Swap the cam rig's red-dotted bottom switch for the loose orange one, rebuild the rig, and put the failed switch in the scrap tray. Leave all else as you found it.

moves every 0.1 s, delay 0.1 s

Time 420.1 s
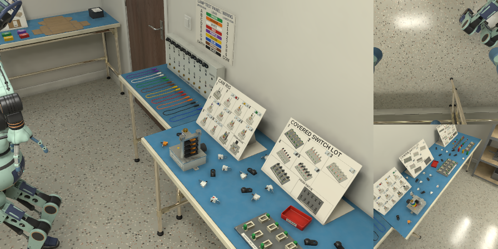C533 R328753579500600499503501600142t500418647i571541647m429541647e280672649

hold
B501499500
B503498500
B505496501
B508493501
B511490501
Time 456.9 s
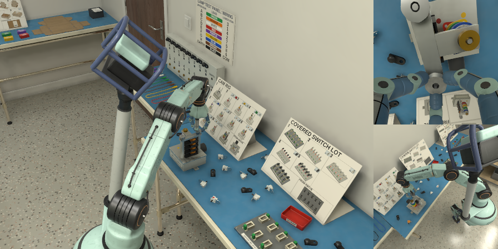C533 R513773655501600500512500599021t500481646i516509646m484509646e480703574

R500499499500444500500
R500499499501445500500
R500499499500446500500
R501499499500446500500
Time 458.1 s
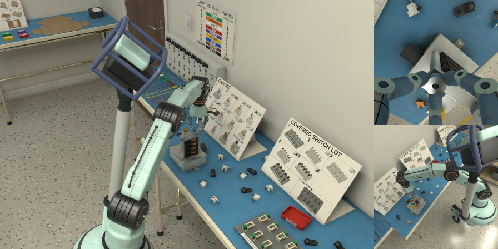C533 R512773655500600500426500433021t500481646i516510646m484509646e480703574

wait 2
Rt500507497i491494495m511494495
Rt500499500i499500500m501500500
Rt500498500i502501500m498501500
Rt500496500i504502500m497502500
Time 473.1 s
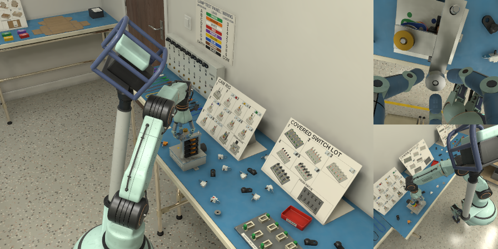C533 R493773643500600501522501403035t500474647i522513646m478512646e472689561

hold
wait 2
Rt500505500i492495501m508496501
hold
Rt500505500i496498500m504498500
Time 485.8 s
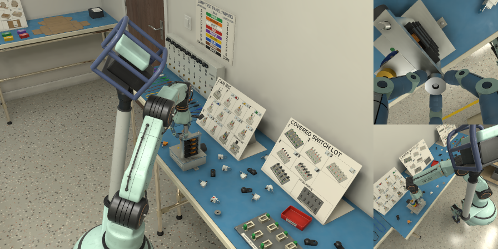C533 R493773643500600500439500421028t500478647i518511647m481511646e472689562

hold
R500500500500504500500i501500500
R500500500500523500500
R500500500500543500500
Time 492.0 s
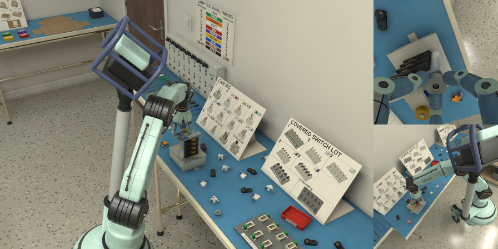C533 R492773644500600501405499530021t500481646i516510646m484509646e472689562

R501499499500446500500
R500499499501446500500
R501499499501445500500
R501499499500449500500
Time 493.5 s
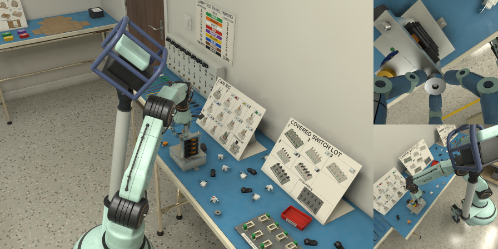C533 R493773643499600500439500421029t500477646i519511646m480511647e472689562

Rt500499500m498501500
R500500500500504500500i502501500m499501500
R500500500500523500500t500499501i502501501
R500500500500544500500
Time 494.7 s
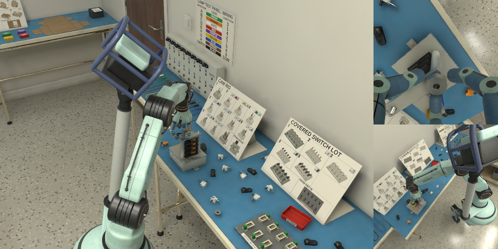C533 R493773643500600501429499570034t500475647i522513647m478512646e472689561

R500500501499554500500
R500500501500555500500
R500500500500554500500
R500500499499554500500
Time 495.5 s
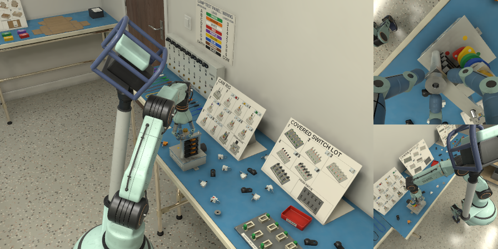C533 R493773643500600501576500565034t500475647i522513647m478512646e472689562

R500500500500554500500
R500500500500554500500
R500500500499555500500
R500500500499556500500
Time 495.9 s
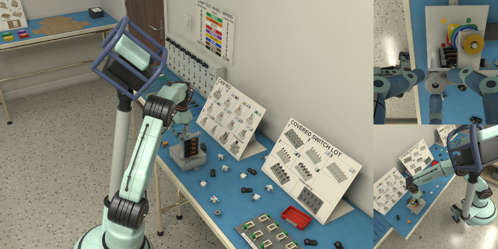C533 R493773643500600501599500488034t500475647i522513647m478512646e472689561

R500500500500556500500
R500500499500554500500
R500500499500555500500
R500500500499551500500
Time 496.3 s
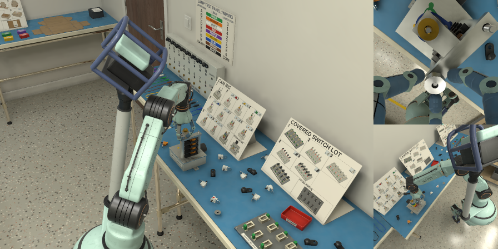C533 R493773643500600501558501419034t500475647i522513647m478512646e472689561

R500500501499533500500
hold
hold
hold
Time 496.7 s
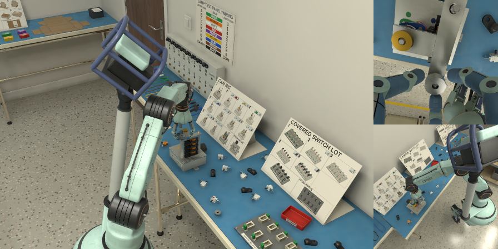C533 R493773643499600500522500403034t500475647i522513647m478512646e472689562

Rt500505500i495497500m504498500
hold
Rt500505500i495497500m504498500
Rt500503500i495497500m504498500
Rt500502499i498499499m501499499
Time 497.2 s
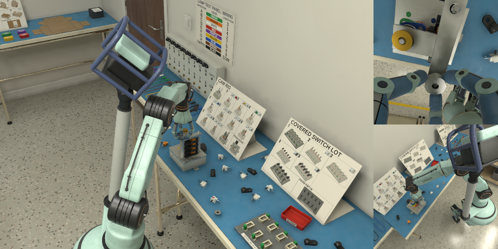C533 R493773643500600500523500403025t500479647i517510648m482511647e472689562

Rt500508497i491495495m508495496
Rt500514493i484490490m516491491
Rt500517492i480488488m520488489
R500500499501488500500
R500499499501466500500
R500499500500451500500i482489489
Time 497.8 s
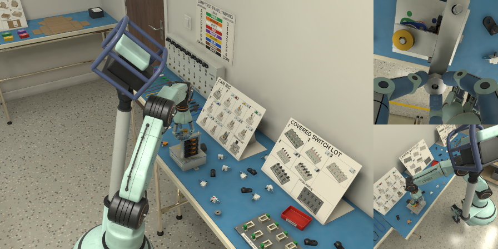C533 R493773643499600501529501404022t500481646i515509646m483510646e472689561

R500499500500445500500
R500499499501445500500
R500499499501445500500
R500499499500445500500
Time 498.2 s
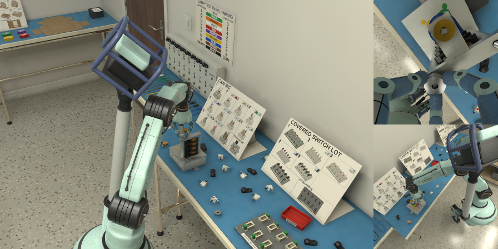C533 R493773643500600501588501453022t500480646i516509646m484510646e472689562

R500499499500446500500
R500499499501445500500
R500499499501446500500t500516492m517488489
R500499499500446500500
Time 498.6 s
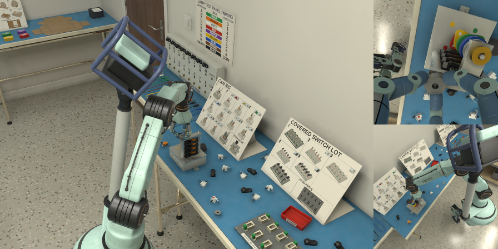C533 R493773644500600501594500534022t500481646i516509646m484510646e472689561

R500499499500446500500
R501499499500445500500
R501499499501444500500
R501499499501446500500
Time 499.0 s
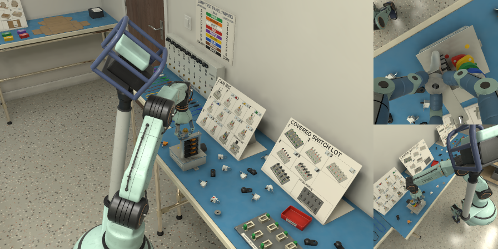C533 R492773644500600500538500592022t500481646i516509646m484510646e472689562

R501499499500445500500
R501499500500445500500
R501499500500445500500
R501499499501445500500
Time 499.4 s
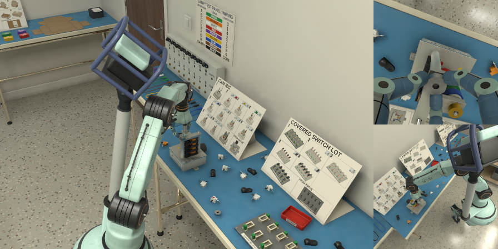C533 R492773643500600501458499591022t500481646i516509646m484510646e472689562

R501499499501444500500
R501499500500445500500
R501499500500446500500
R500499500501446500500
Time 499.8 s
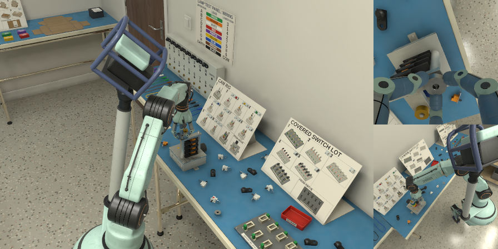C533 R492773643499600500404499529022t500481646i516510646m483510646e472689562

R500499500501445500500
R501499500501446500500
R500499500501446500500
R500499500500458499500
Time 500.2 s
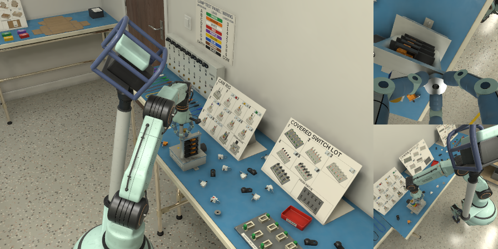C533 R493773643499600501414500449022t500481646i516510646m483510646e472689562

R500499500500479499500
hold
hold
hold
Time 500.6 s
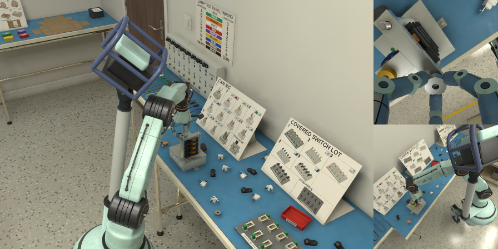C533 R493773643500600500439500421022t500481646i516510646m483510646e472689562

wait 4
Rt500508496i490494495m509493495
Rt500501500i499500500m501500500
Rt500498500i502501500m498501500
R501499500t500496500i503502500m497502500
Ri503502499
R500500499i502501500m498501500
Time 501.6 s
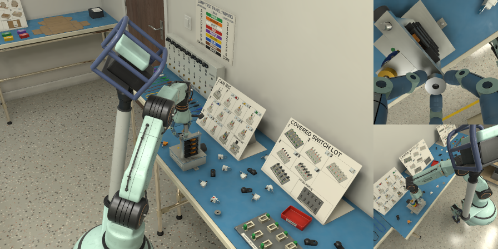C533 R493773643500600501439501421028t500478646i518511646m480512646e472689562

hold
Rt500499500i502501500m499500500
R500500500500512500500i502501500
R500500500500534500500t500498500m499500500
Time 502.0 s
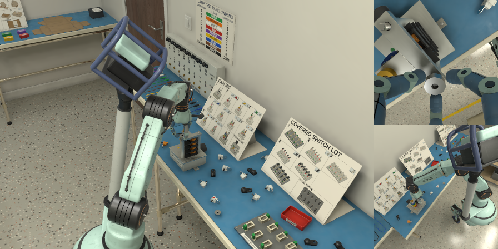C533 R493773643500600501437500423032t500476646i520512646m479512646e472689561

R500500500500549500500
R500500500500553500500
R500500501499555500500
R500500501499556501500
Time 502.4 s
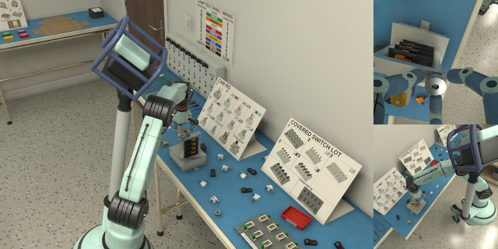C533 R493773643500600501401500484034t500475646i522513646m478513646e472688561

R500500500500555500500
R500500499500555500500
R500500500499554500500
R500500500499554500500
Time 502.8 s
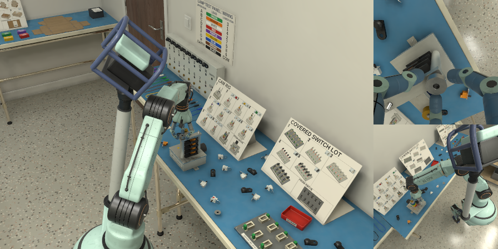C533 R493773643500600501422499562035t500474646i522513646m478513646e472688561

R500500500500555500500
R500500500500554500500
R500500500500555500500
R500500500499555500500
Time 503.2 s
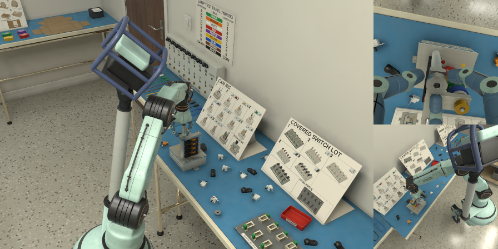C533 R493773643500600501493499600035t500474646i522513646m478513646e472689561

R500500500499555500500
R500500500500555500500
R500500500500555500500
R500500500500556500500
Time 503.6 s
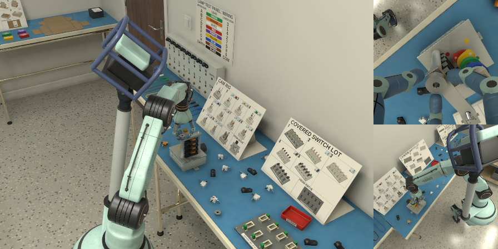C533 R493773643500600500569500573035t500474646i522513646m478513646e472689561

R500500500500556500500
R500500500500554500500
R500500500500554500500
R500500500500554500500
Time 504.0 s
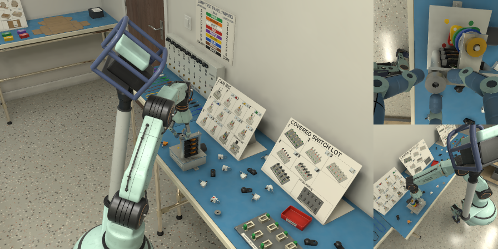C533 R493773643500600501600500497035t500474646i522513646m478513646e472689561

R500500500499554500500
R500500500499555500500
R500500500500554500500
R500500500500554500500
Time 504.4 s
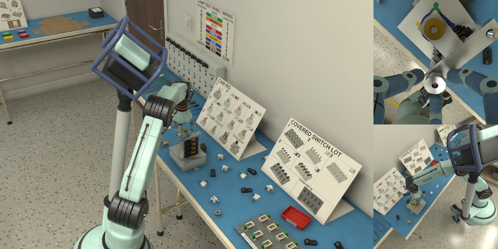C533 R493773643500600500566500425035t500474646i522513646m478513646e472689562

R500500500500543500500
R500500500500521500500
hold
hold
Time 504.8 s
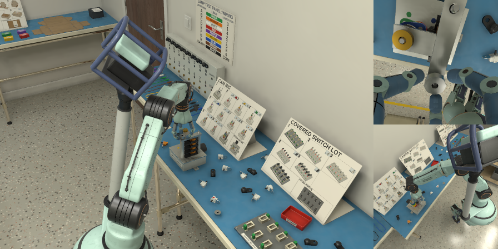C533 R493773643500600501522501403035t500474646i522513646m478513646e472689561

R500500500500500500500
hold
Rt500510500i492495500m508495500
Rt500503499i495497498m505497498
Rt500503500i497498500m503498500
Rt500499500i497498500
Rt500506499i494496498m506496498
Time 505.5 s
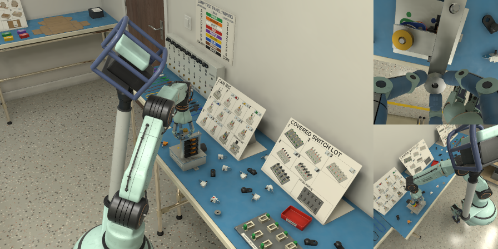C533 R493773643500600501522501403026t500478646i517510646m482510646e472689561

Rt500512495i487492493m514492493
Rt500512495i487492493m514492493
hold
R500499500500488500500i488493494
R500499500500466500500
R500499500500450500500
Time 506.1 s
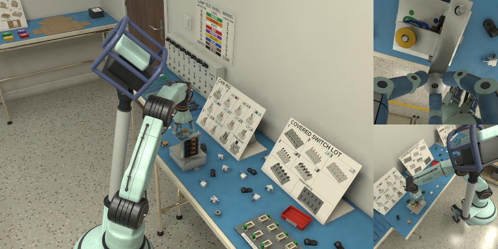C533 R493773643500600501536501407022t500480646i515509646m483509646e472689561

R500499500500445500500t500511495i487492493m514493493
R500500499501445500500t500513494i486491491m516492491
R500500499501445500500t500514493i484490490m518491490
R500499499500445500500t500515493i483489490m519490490
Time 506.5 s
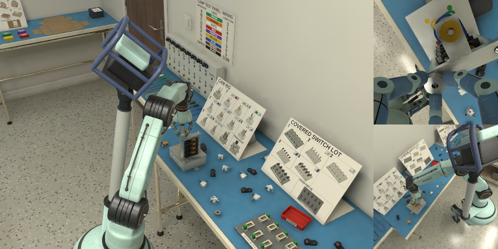C533 R493773643500600501593501463022t500480646i516509645m484509645e472689561

R500499500500446500500m518490490
R500499499500445500500i482490489m517490490
R500499499501445500500
R500499499501446500500
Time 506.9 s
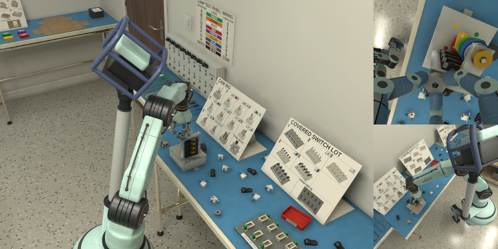C533 R493773644500600501590500543021t500481646i516509645m484510645e472689562

R500499499500445500500
R500499499500446500500
R501499499500445500500
R501499499500445500500
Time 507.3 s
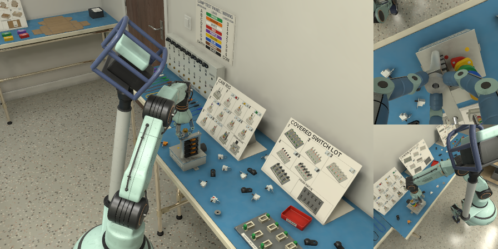C533 R492773643500600501529499596021t500481646i516510646m484510645e472689561

R501499499500444500500
R501499499500445500500
R501499499500445500500
R501499499501445500500
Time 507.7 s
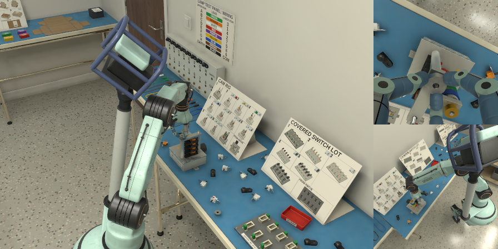C533 R492772643500600500449500586021t500481646i516510646m484510646e472689561

R501499499501445500500
R501499499500445500500
R501499500500444500500
R500500500500446500500
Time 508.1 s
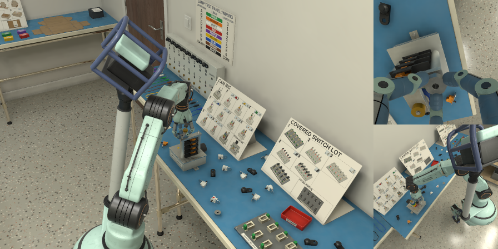C533 R493772643500600500402499520021t500481646i515510645m484510646e472689561

R500500500501446500500
R500500500501444500500
R500500499501445500500
R500500500500458500500
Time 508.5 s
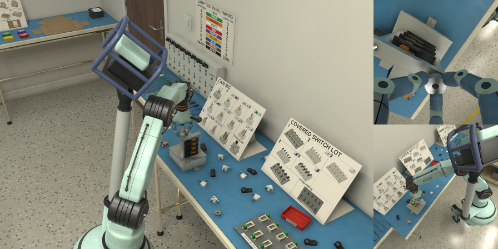C533 R493772643499600501419500441021t500481646i515510645m484510646e472689561

R501500500500480500500
hold
Rt500511495i485491492m516491491
R500499500500500500500t500509496i488493494m513492493
hold
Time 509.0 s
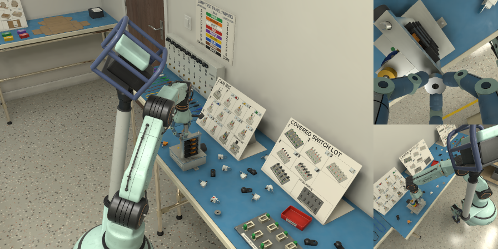C533 R493772643499600501439500421021t500481646i515510645m484510646e472689561

hold
R500490499t500508496i489494494m512494494
R502480497500501500500t500508497i490494495m511494495
R510480484500505500500t500507497i491495496m510495495
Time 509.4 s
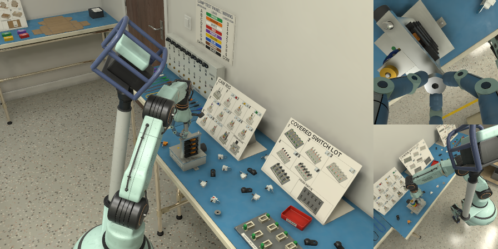C533 R493769643499600500439500421022t500480646i516510645m484510646e472688561

R518487469500510500500m509495496
R523497460500512500500i491495496
R526506456500514500500
R526514456499515500500t500508496i489494495m511494495
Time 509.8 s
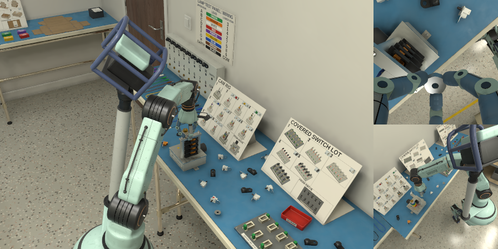C533 R501766629499600501428500431022t500480646i516510646m484510646e473683551

R524519457499514500500t500509496i488494494m512493494
R523523460499514500500t500510496i488493494
R523524461499514499500
R523526460500514499500
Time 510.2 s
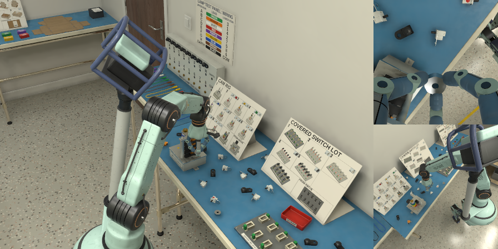C533 R512775611499600501414500448022t500481646i516510646m484510646e475679540

R523526460500514500500
R523525460499514500500
R523526460499514500500
R522526461499514499500
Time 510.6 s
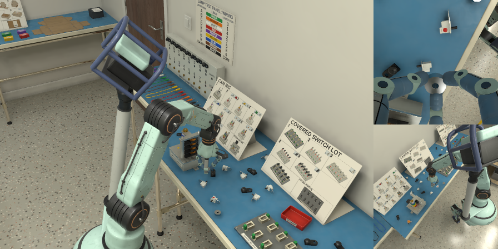C533 R522786593499600501405499468022t500481646i516510646m484510646e478678534

R523525461499514499500
R523525462500513500500
R523525461500514500500
R523525461499514499500
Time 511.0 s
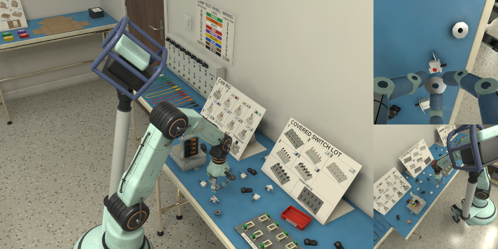C533 R532798576499600501401499489022t500481646i516510646m484510646e483679531

R522526462499513499500
R518526469499511499500
R514526476500509499500
R507524487500505500500
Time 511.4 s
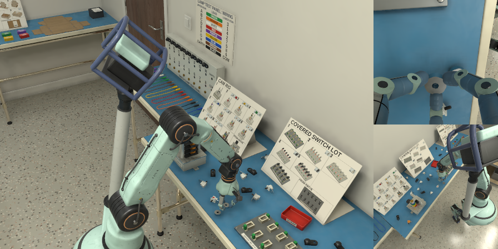C533 R541809561500600501400499507022t500481646i516510646m484510646e490683529

R502519496i488494494
R500510500t501507497i490495495m510494495
R499503500t501506497i492497496m508495496
hold
